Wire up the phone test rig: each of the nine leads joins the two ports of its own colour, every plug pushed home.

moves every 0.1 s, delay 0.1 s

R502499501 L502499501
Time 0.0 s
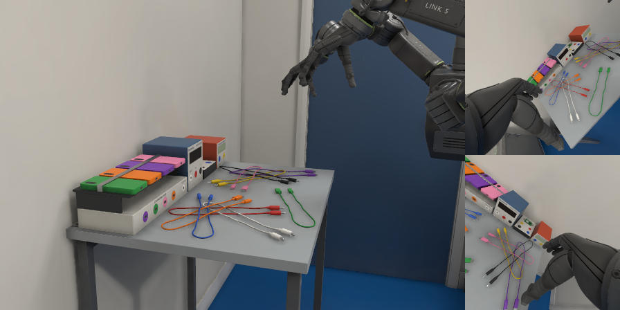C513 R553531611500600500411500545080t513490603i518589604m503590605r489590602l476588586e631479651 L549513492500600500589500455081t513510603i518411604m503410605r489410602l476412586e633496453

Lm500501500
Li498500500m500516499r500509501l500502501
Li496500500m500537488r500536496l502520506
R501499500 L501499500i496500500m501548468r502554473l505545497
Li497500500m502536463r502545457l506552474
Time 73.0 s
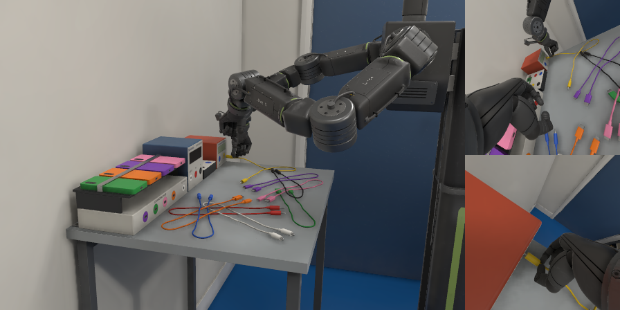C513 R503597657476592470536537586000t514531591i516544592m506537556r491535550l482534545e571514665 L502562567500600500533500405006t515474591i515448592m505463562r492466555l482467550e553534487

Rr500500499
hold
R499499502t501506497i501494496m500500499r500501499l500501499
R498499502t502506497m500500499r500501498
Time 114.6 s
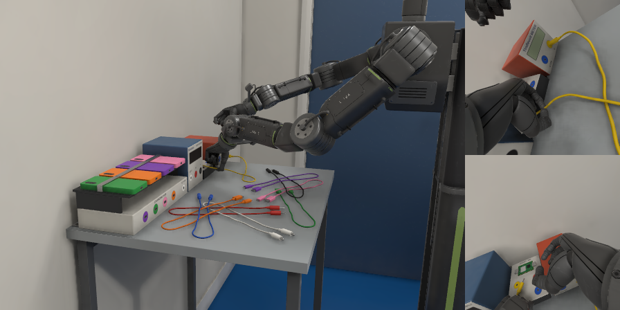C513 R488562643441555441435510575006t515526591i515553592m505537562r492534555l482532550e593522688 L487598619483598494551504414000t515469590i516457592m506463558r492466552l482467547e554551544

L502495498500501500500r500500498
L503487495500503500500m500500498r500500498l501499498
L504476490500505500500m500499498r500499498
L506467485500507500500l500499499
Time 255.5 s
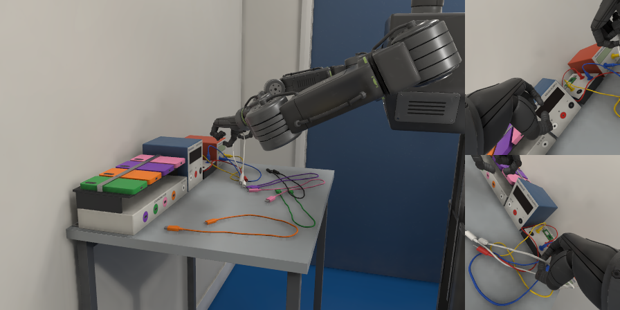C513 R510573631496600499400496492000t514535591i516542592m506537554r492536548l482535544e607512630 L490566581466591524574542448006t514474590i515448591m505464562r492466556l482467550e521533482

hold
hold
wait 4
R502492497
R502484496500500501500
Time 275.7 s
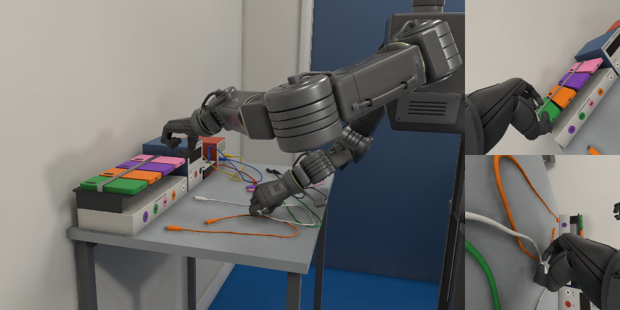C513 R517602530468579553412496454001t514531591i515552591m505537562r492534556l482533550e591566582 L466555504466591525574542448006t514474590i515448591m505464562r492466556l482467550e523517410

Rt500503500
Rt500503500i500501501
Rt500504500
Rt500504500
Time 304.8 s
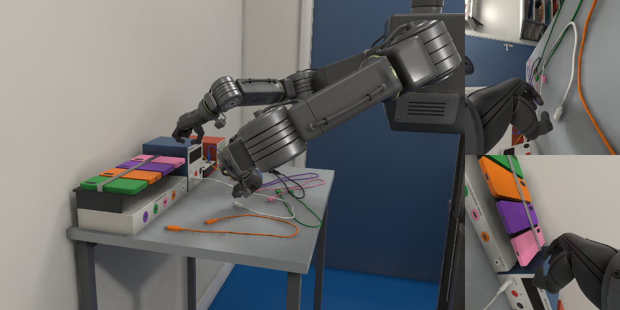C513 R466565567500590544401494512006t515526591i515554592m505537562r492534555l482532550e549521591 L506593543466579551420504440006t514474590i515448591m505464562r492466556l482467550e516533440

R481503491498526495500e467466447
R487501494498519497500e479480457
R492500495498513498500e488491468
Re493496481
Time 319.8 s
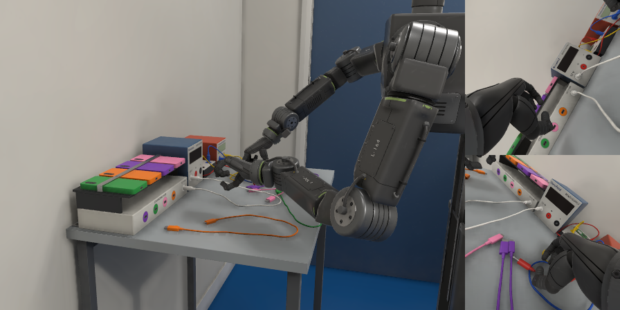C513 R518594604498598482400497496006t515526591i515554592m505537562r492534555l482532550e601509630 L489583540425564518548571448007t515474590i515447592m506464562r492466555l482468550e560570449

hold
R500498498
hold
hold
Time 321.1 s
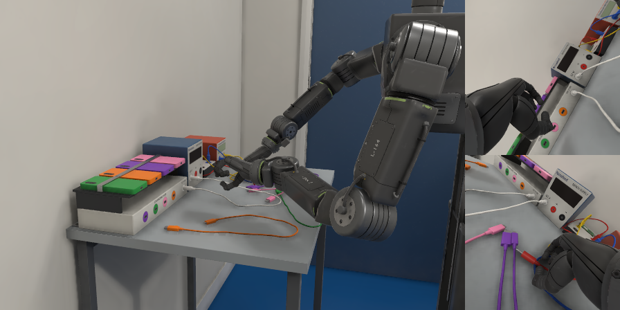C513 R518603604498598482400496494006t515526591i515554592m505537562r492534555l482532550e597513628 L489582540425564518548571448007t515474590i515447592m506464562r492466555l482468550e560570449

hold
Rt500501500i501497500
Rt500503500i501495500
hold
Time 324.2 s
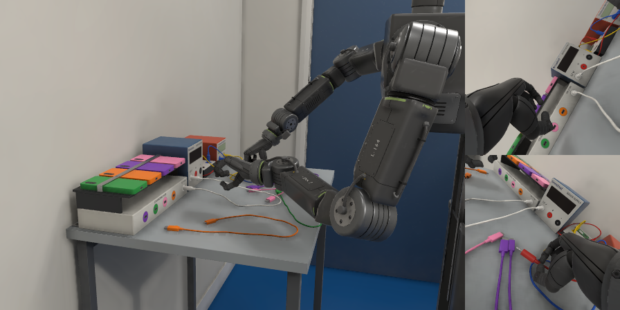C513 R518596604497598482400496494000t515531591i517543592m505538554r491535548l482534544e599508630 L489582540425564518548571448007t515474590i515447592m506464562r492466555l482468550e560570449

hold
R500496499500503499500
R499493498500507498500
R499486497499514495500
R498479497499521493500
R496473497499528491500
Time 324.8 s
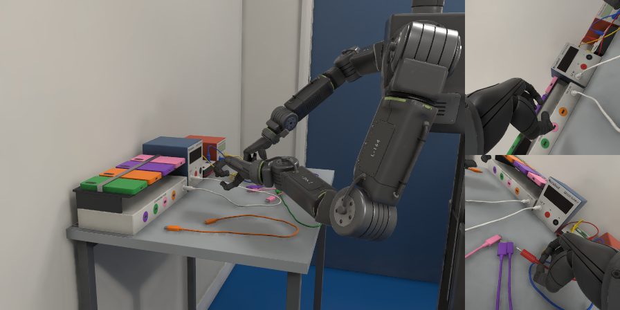C513 R517592603500598481400501508000t515531591i517543592m505538554r491535548l482534544e601509630 L489582540425564518548571448007t515474590i515447592m506464562r492466555l482468550e560570449

R494471496498531491500
R491473493497533491500
R488478490495534491500
R483484486494534491500e469499493
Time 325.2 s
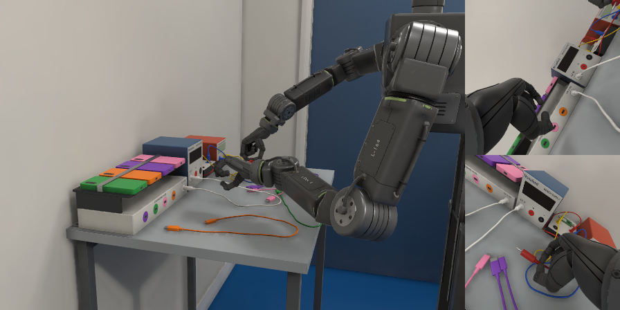C513 R514583602503597477411513543000t515531591i517543592m505538554r491535548l482534544e598508630 L489582540425564518548571448007t515474590i515447592m506464562r492466555l482468550e560570449

R479490483493534491500
R476495481492533492500
R474497479492533493500
R474499478491534493500
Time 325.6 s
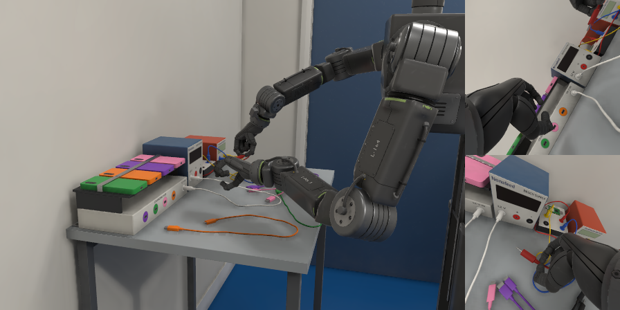C513 R507581596501594467436526572000t515531591i517543591m505538554r491535548l482534544e586509626 L489582540425564518548571448007t515474590i515447592m506464562r492466555l482468550e560571449

R474500478491534493500
R476502479491534494500
R478505481491533494500e465506478
R483510483490533496500e470504480
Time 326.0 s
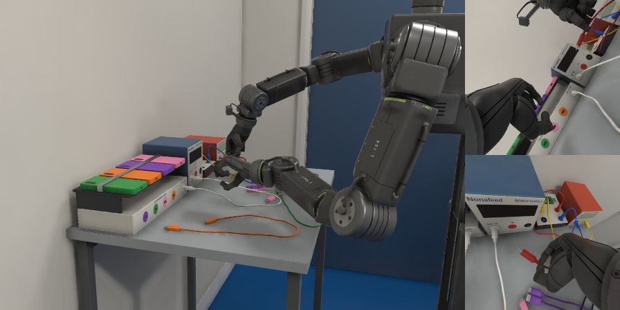C513 R498582589494590458470539587000t515531591i517543591m505538554r491535548l482534544e573512619 L489582540425564518548571448007t515474590i515447592m506464562r492466555l482468550e560571449

R487516487490533497500e475504482
R491521491490533499500
R494525494490532500500
R494524497491528500500
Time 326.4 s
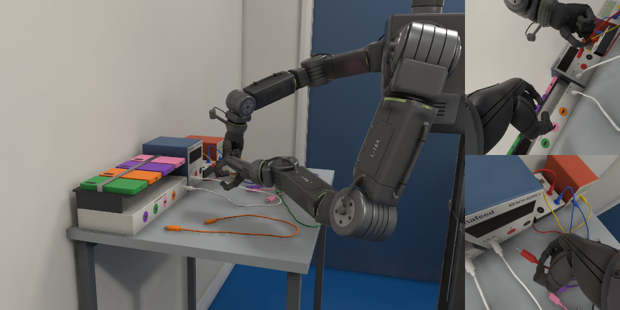C513 R493587585481586453501548588000t515531591i517543591m505538554r491535548l482534544e567515614 L489582540425564518548571448007t515474590i515447592m506464562r492466555l482468550e560571449

R493520499493523500500
R490513500495515500500
R488508501497509501500
R489503502
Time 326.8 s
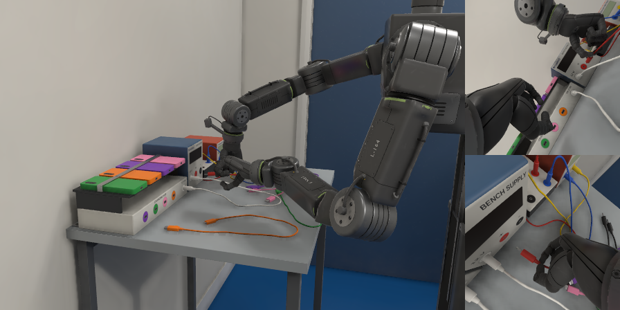C513 R489594585469582452523556580000t515531591i517543591m505538554r491535548l482534544e565519611 L489582540425564518548571448007t515474590i515447592m506464562r492466555l482468550e560570449

R492501502
R496499501
R498499500
hold
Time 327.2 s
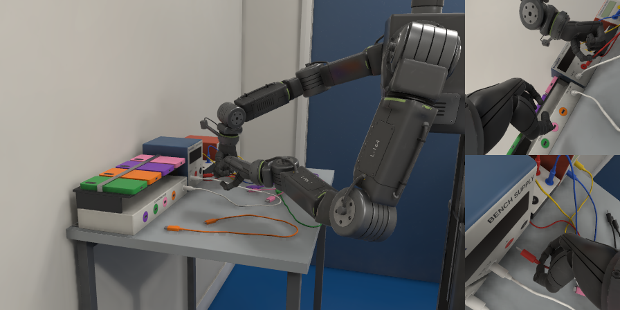C513 R487594586467581452524556579000t515531591i517543591m505538554r491535548l482534544e564520610 L489582540425564518548571448007t515474590i515447592m506464562r492466555l482468550e560570449

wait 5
R501499500
hold
hold
hold
R500500500501500503500
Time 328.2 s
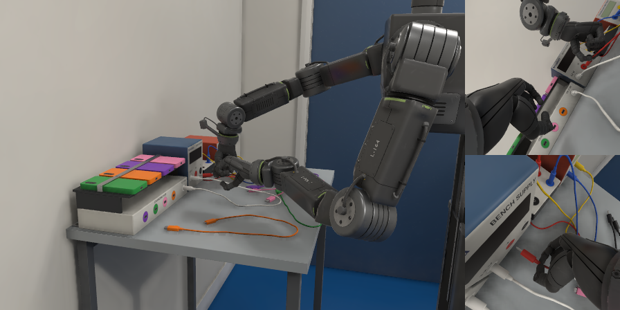C513 R487594586467581452524556579000t515531591i517543591m505538554r491535548l482534544e564520610 L489582540425564518548571448007t515474590i515447592m506464562r492466555l482468550e560570449

R499501500502500506500
R498502500503500509500
R497502500503499510500
R497501501503500508500
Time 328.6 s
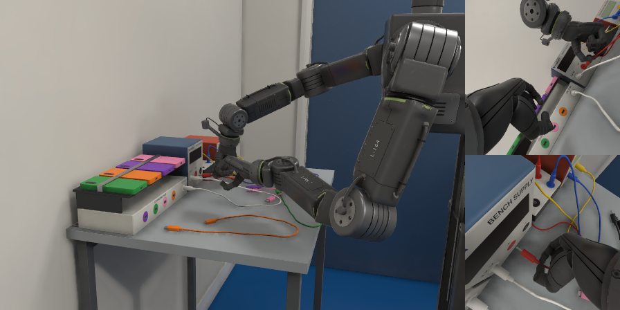C513 R486595587461580454519556581000t515531591i517543591m505538554r491535548l482534544e566521611 L489582540425564518548571448007t515474590i515447592m506464562r492466555l482468550e560570449

R496500501502500506500
hold
R497499500
R497499500
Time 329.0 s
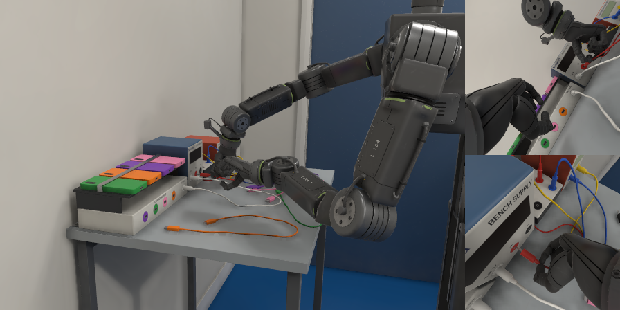C513 R484595587457578456516555582000t515531591i517543591m505538554r491535548l482534544e566521611 L489582540425564518548571448007t515474590i515447592m506464562r492466555l482468550e560570449

R496499500
R497499500e495497497
R497499500
R496498500
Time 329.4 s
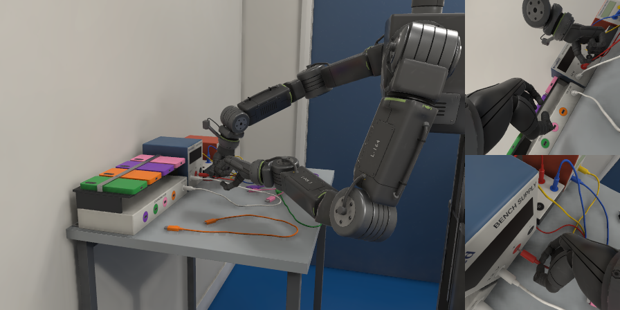C513 R483595587457578456516555582000t515531591i517543591m505538554r491535548l482534544e565521610 L489582540425564518548571448007t515474590i515447592m506464562r492466555l482468550e560571449

R496499500
R496499501
R495499501
R495499501
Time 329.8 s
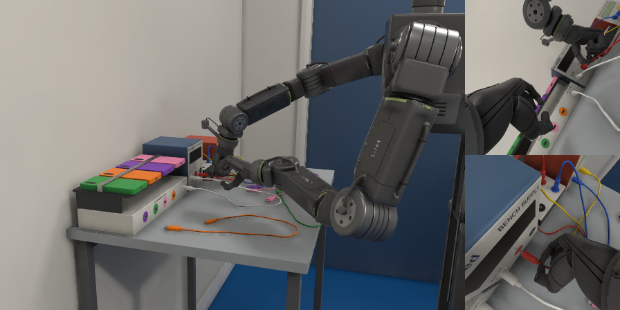C513 R482595588457578456516555582000t513531590i517543591m505538554r491535548l482534544e564521610 L490582540425564518548571448007t515474590i515447592m506464562r492466555l482468550e560571449

R495499500
hold
R498499500
hold
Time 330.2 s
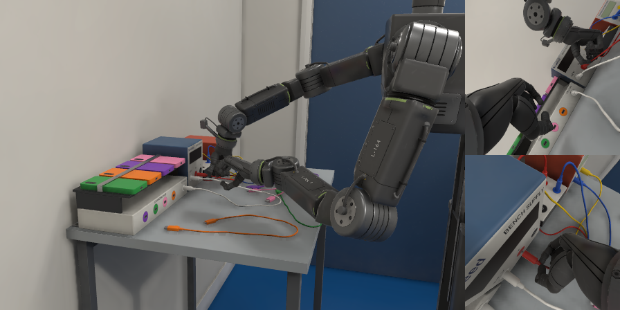C513 R482595588457578456516555582000t512531590i517543591m505538554r491535548l482534544e564521609 L490582540425564518548571448007t515474590i515447592m506464562r492466555l482468550e560571449

hold
R497499500t503507497i500494497
R496499500m500500499r500501499
R495499501l500501499
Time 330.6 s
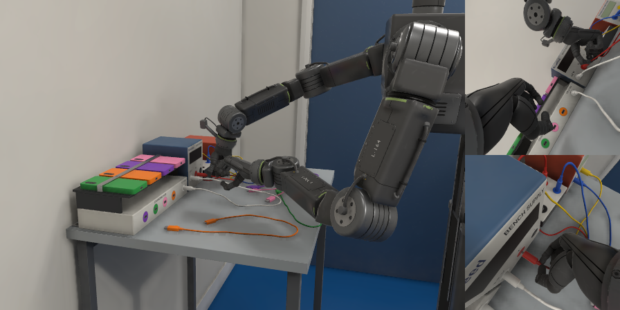C513 R481595588457578456516555582000t512531590i516543591m505538554r491535548l482534544e563521609 L489582540425564518548571448007t515474590i515447592m506464562r492466555l482468550e560571449

R495499502
R495500501
R494500500
R494500499
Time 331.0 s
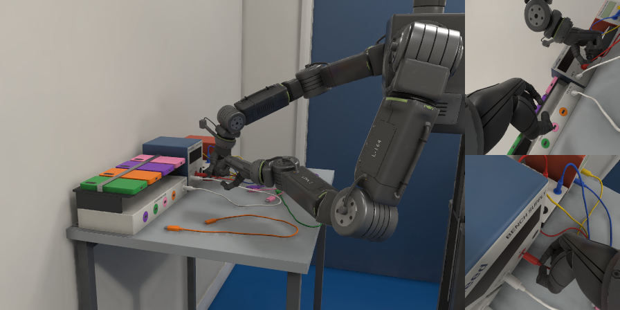C513 R480595589456578456516555582000t510531590i516543592m505538553r491536547l482535543e563521608 L490582540425564518548571448007t515474590i515447592m506464562r492466555l482468550e560571449

R493499498
hold
R495498499
R496498500
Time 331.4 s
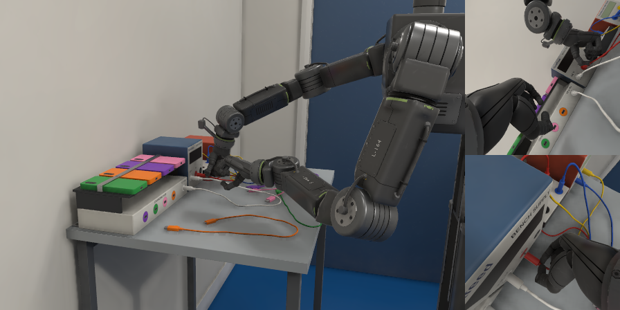C513 R480595588457578456516555582000t513531590i516544592m505538553r491536547l482535543e562521608 L490582540425564518548571448007t515474590i515447592m506464562r492466555l482468550e560571449

R496499501
hold
hold
R496498501
R497497501
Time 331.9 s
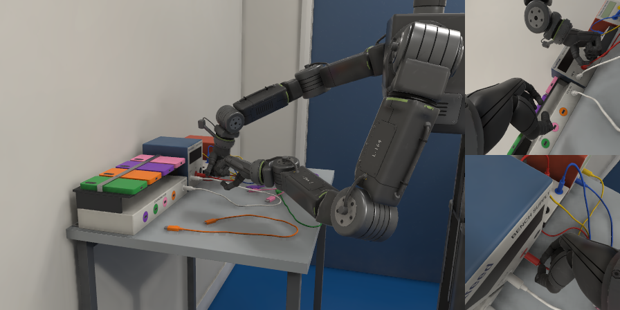C513 R480595588457578456516555582000t513531590i516544592m505538553r491536547l482535543e562521608 L490582540425564518548571448007t515474590i515447592m506464562r492466555l482468550e560570449

R496497502
hold
R495498501
R494499500
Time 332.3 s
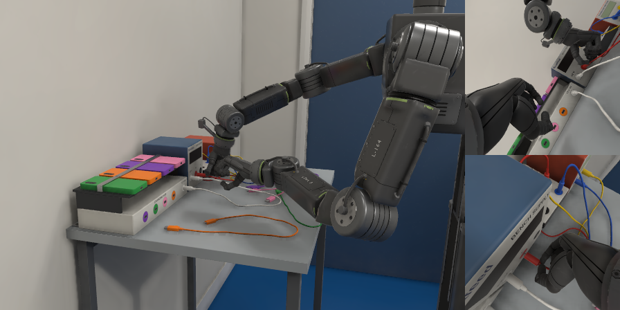C513 R480595589457579456516555582000t513531590i516544593m505538553r491536547l482535543e563521608 L490582540425564518548571448007t515474590i515447592m506464562r492466555l482468550e560571449

R493499499
R492498499
hold
R492497500
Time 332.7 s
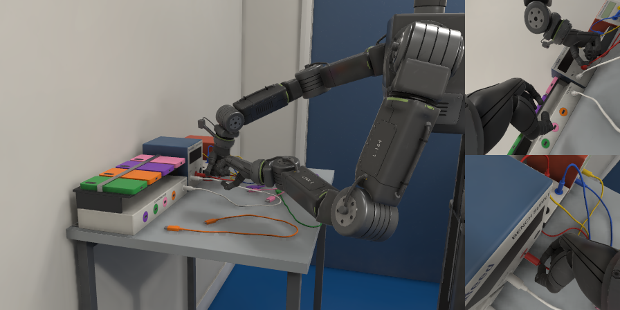C513 R480595588457579456517555582000t513531590i516544593m505538553r491536547l482535543e562521607 L490582540425564518548571448007t515474590i515447592m506464562r492466555l482468550e560570449

R492497502
R492498503
hold
R495500502
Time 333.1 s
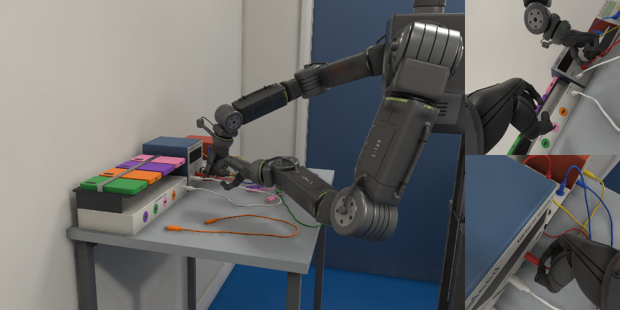C513 R479594589457579456516555582000t513531590i516544593m505538553r491536547l482535543e562521607 L490582540425564518548571448007t515474590i515447592m506464562r492466555l482468550e560570449

R495500501
R495499500
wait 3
R497499500t502506498 L508499501499502495500t500502500i499498500
R499499500t502501499i501499497m500500502r500499503l501499503 L518497503498505490500
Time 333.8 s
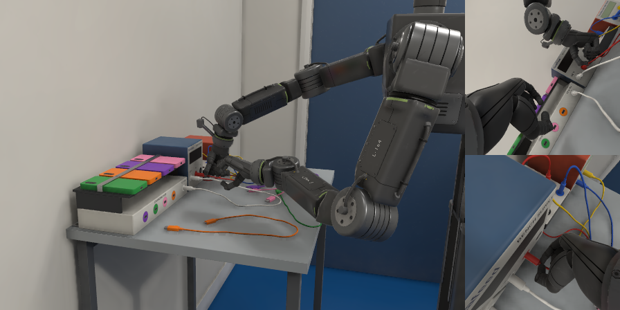C513 R479594589457578456517555582000t513531590i516544593m505538553r491536547l482535543e562521607 L490582540425564518548571448007t515474590i515447592m506464562r492466555l482468550e560571449

R501499500t501497500i499506499m500500505r500498507l501498505 L533495506495509482500
R502499499t501495500i499508499m500499505r500499505l501498506 L547494508492512475500
R503498500t501494501i499509500m500499504l500499502 L557496510490515471500
R505497500t500496501m500500502r500500502l500500501 L562501511488516469500e486495503
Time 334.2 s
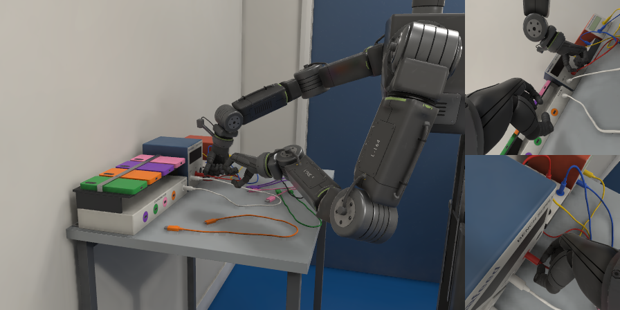C513 R479594589457578456516555582003t514528590i515550591m505537558r491534553l482533548e562521608 L501581542443579520556556439009t514476590i514445592m506464562r492466555l482468550e558570446

R510491502t501499500i500502500m500500502l500500502 L561510511486517469500e485495509
R516484504i500499500m500500504l500500501 L555519511485516470500e486496514
R521474505r500500501l500500501 L546526509486515473500
R524465503r500500501 L537528508487512477500
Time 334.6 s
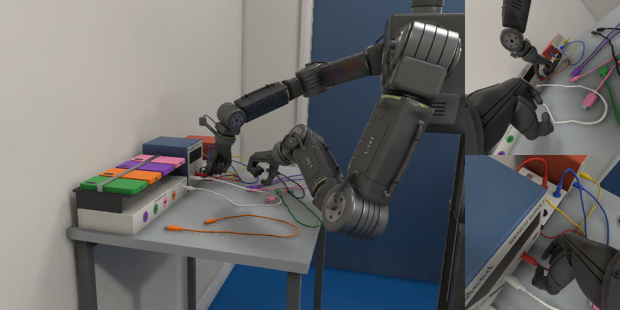C513 R483590590456578456516555582006t515526590i515553591m505537562r492534554l482533549e566518612 L523587546480597512557521421009t514476590i514445592m506464562r492466555l482468550e555569450

R522463500e518480519 L527524505490509483500e492497511
R519467497t499500500r500499501 L518517503493506488500e490496507
R512478497 L510510501
hold
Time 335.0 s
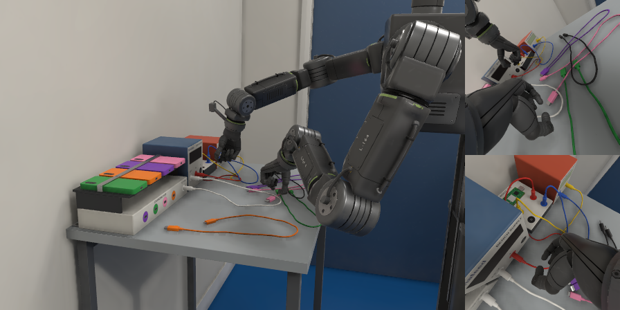C513 R490579590456578456516555582006t515526590i515553591m505537562r492534556l482533550e572513618 L531594548497600503552505415009t514476590i514445592m506464562r492466555l482468550e552568453

L501501499
hold
hold
hold
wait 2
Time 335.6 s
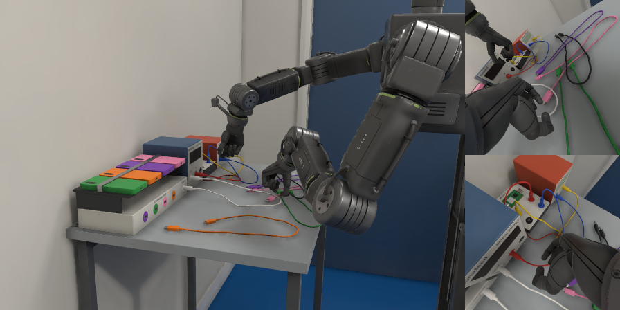C513 R490579590457578456516555582006t514526590i515553591m505537562r492533556l482533550e572512618 L531595548498600503552504415009t514476590i514445592m506464562r492466555l482468550e552568453

L500500498
hold
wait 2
L500507501
L499515503
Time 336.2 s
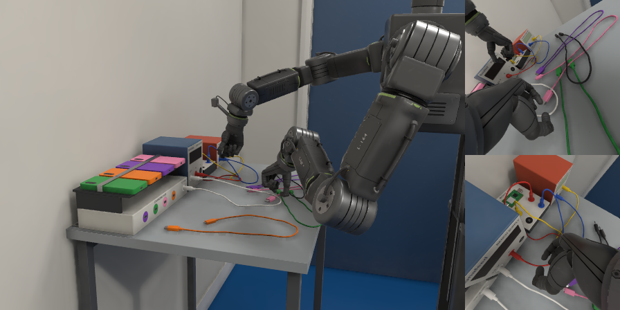C513 R490579590457578456516555582006t514526590i515553591m505537562r492533556l482533550e572512618 L531596548498600503552504415009t514476590i514445592m506464562r492466555l482468550e552568453

L499520503
L500520502
L500516500500501500500
L501511500
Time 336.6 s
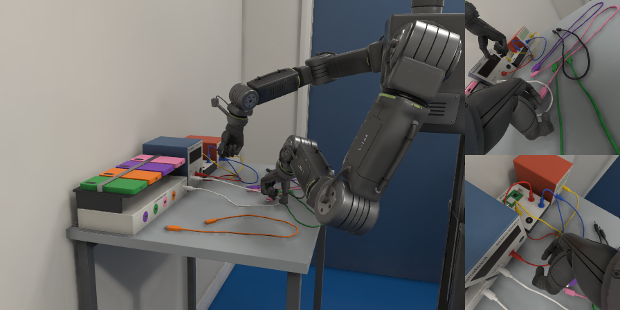C513 R490579590457578456516555582006t514526590i515553591m505537562r492533556l482533550e572512618 L531602549498600503552504414009t514476590i514445592m506464562r492466555l482468550e553568453

L501506499
hold
L500504499
Lt500495500i500504501
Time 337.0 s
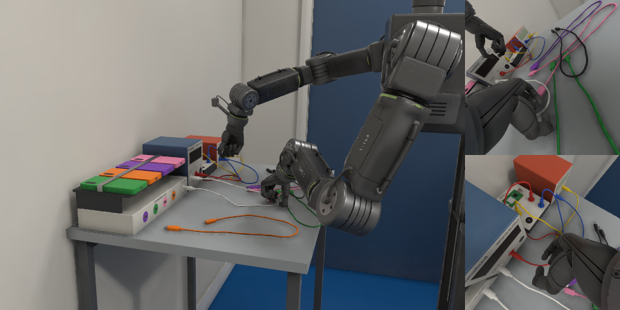C513 R490578590457578456516555582006t514526590i515553591m505537562r492533556l482533550e572512618 L531603549498600504551505414009t514476590i515445591m506464562r492466555l482468550e554568453

hold
Li500504501
Li500504501
L500503498t500499500i500504501
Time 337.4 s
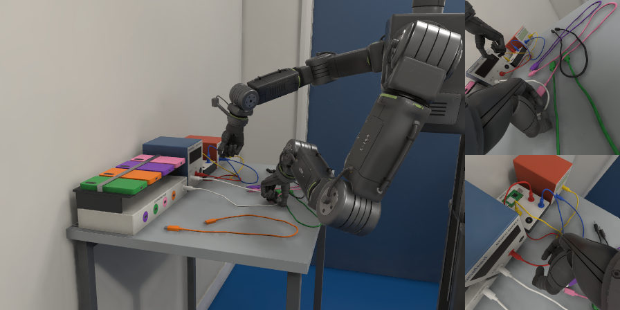C513 R490579590457578456516555582006t514526590i515553591m505537562r492533556l482533550e572512618 L531603549498600504551504414002t515471590i515451592m506464562r492466555l482468550e554568453

Lt500499500i501505500
Lt500497500i501505500
Lt500496500i501504500
Li500504500
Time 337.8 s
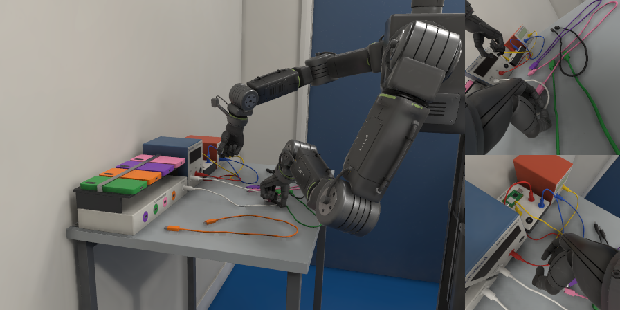C513 R490579590457578456516555582006t514526590i515553591m505537562r492533556l482533550e572512618 L531603549498600503551504414000t515469590i516456591m506464562r492466555l482468550e554568453

Lt500496500i500504499
Lt500496500i500504499
Lt500498499i500502499
Lt501495497i501505497m500500498r500500498l500499498
Lm500500497l501500498
Lr500500497
Lm500500497l501500498
Lm500500497r500500498l500500498
Lr500500498l500500498
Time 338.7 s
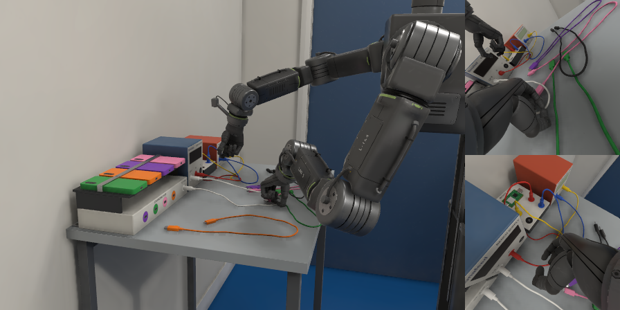C513 R490579590457578456516555582006t514526590i515553591m505537562r492533556l482533550e572512618 L531603549498600503551504414000t514469590i516457591m506464558r492466552l483467547e554568453

Lm500500497r500500498l500500498
Lr500500498
Ll500499499
L500500498m500499499r500499498l500499499
L500498498
L499492496l500499499
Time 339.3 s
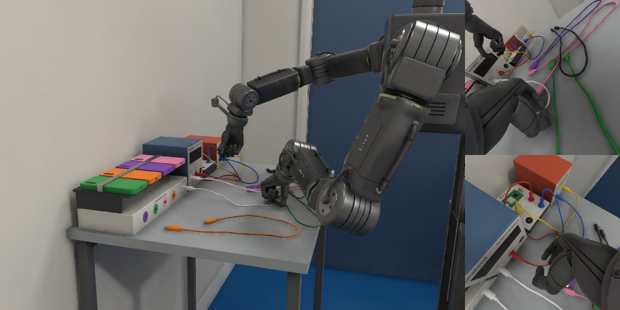C513 R490579590457578456516555582006t514526590i515553591m505537562r492533556l482533550e572512618 L531603549498600503551504414000t514469590i516457591m506463555r492466549l482466545e553568453

L497486493r499499499
L493481487500504500500
L488482479500509500500
L483487471500515500500
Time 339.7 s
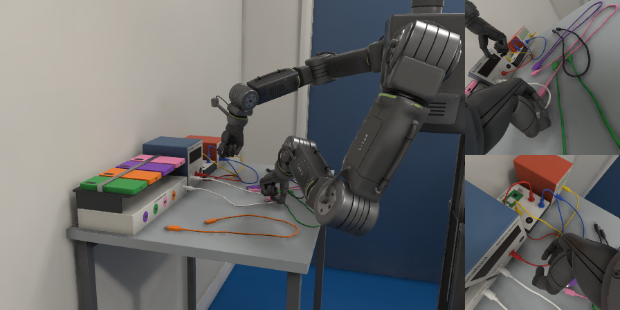C513 R490579590457578456516555582006t514526590i515553591m505537562r492533556l482533550e572512618 L528598545498600503548503412000t514469590i516457592m506463554r491465548l482466544e550567450

L480495467500519500500
L481504468500517499500
L484511473501512499500
L490514481501507499500
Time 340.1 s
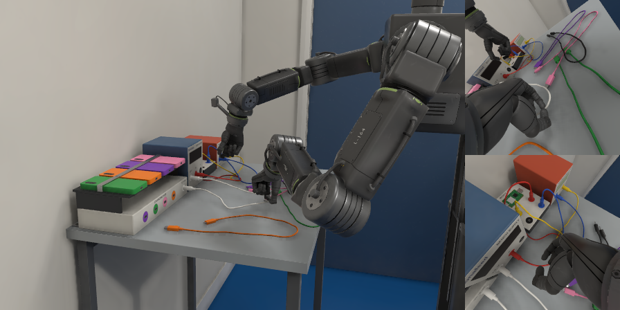C513 R490579590457578456516555582006t514526590i515553591m505537562r492533556l482533550e572512618 L522599535499600503530503405000t514469590i516457592m506463554r491465548l482466544e543561438

L494514488
hold
L500505497
hold
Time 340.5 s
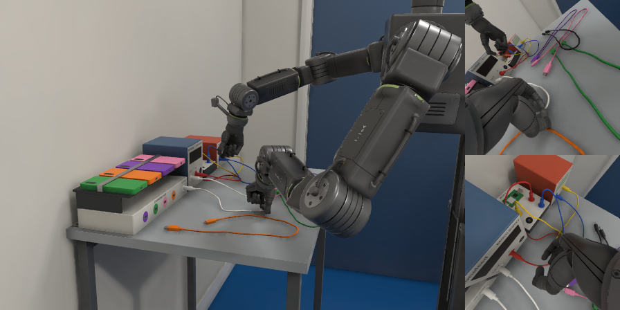C513 R490579590457578456516555582006t514526590i515553591m505537562r492533556l482533550e572512618 L520602532500600504527504404000t514469590i516457592m506463554r491465548l482466544e543561435

hold
hold
R501499499502497499500 Lt501495498
R501499499504494498500 L500499500t500502503i499497503m500500502r500500501l500500501
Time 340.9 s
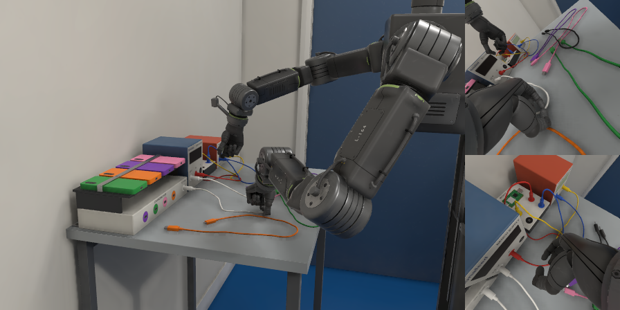C513 R490579590458579456515554583006t514526590i515553591m505537562r492533556l482533550e572512618 L521603532500600504528504404000t514469591i516457592m506463554r491465548l482466544e543561435

R500500499509487496500 L500498500t499518509i497480509m500501504r500500503l501501503
R500501499513481495500 Lt499526509i497468509r500501507l501502504
R500501498517476493500e485492491 L501498499t497528507i498467506m500502504l500501505
R500502498519473492500e481485489 L501500498t497527503i499470501m499500505
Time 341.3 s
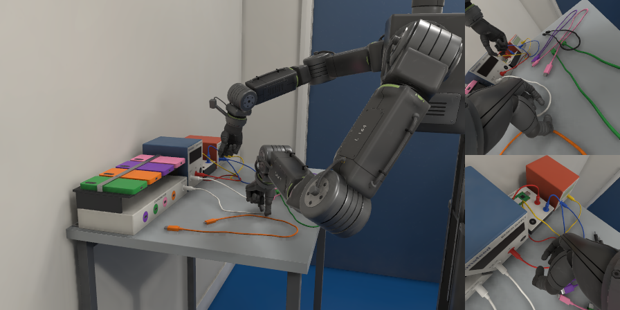C513 R491579590472588461499541591006t514526590i515553591m505537562r492533556l482533550e569511617 L521601533499600504528504404028t513486599i513426601m506464559r491466554l482467549e543560436

R500502498521472492500 Lt498526501i500481499
R500501498521471492500e482478489 L500502497t500524499i500497500
R501501498522471494500 L501502497t501520498i500505501
R502500497522471496500e487484491 L501501497i500507501
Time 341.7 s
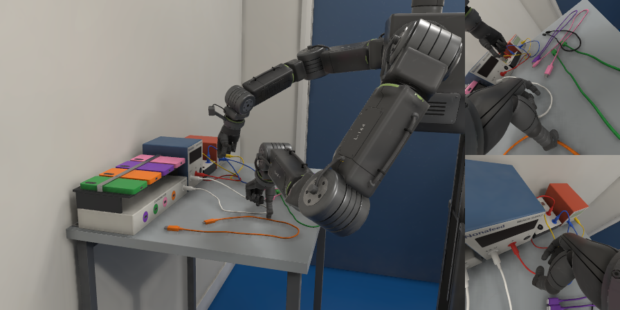C513 R491580590489596475474522594006t514526590i515553591m505537562r492533556l482533550e563505613 L520601533500600503528503404054t511507600i513418601m505464563r491466555l482467550e543560436

R503500497522471499500 L501499498t501506498i500504500
R504499497522471501500 Lt500499500
R505500498522472503500 L501497500500500501500t500491502
R505500498521472505500 L501496500t500488502
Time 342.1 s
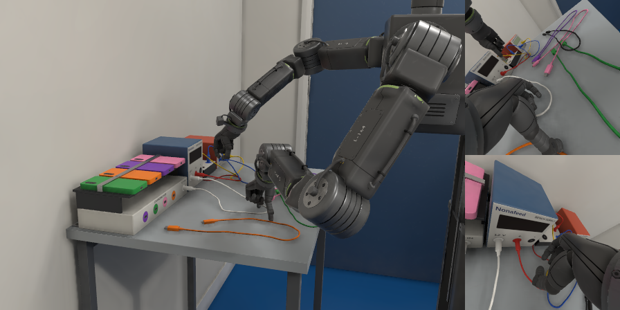C513 R492581590494600498443499582006t514526590i515553591m505537562r492533556l482533550e562502612 L520601532499600504528504404055t512510599i513422601m505464563r491466555l482467550e543561435

R505501498520472507500 L501495501t501490501
R505502498519471510500 L500494502
R506504498517471513500 L499490505t500497500
R506505498516471515500e521519514 L499486507
